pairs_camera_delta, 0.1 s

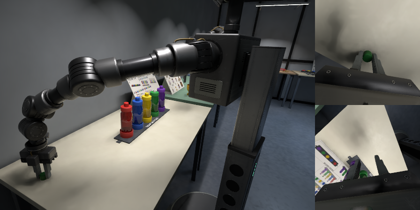R 232 -180 1351, -4 94 34, 71 27 -65, 42. L -456 279 698, -4 94 34, 100 4 0, 27. Base. Camera 537, 4 -94 -34

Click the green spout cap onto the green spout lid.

R: position x=+0 y=+0 z=+0 | L: position x=+0 y=-1 z=+0 rotation rx=+0.0 ry=-0.1 rz=-0.1 grip=-11
